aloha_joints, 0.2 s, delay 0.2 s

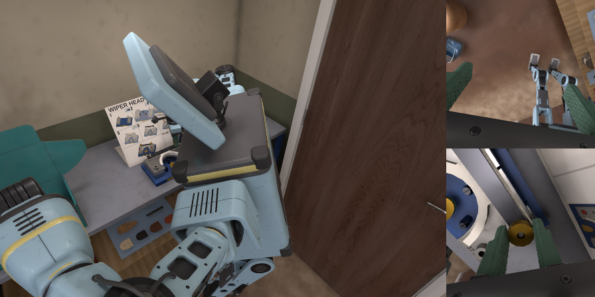R joints 86 94 -80 139 82 -81 24, 283 -385 957, 1 0 -100, 38 -93 0, 29. L joints -4 123 39 114 123 -88 41, 385 341 1184, 0 0 -100, 0 -100 0, 110. Torso joints 472. Base. Camera 31 620 1770, 1 -77 -64, -100 -4 3
[-0.077, 2.147, 0.672, 1.988, 2.140, -1.540, 0.708, 1.00, 1.506, 1.632, -1.398, 2.431, 1.425, -1.413, 0.425, 0.26, 0.472, 0.000, 0.000, 0.000]

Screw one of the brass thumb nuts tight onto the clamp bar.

[-0.074, 2.147, 0.673, 1.990, 2.141, -1.540, 0.710, 1.00, 1.508, 1.634, -1.404, 2.430, 1.430, -1.418, 1.335, 0.01, 0.472, 0.000, 0.000, 0.000]
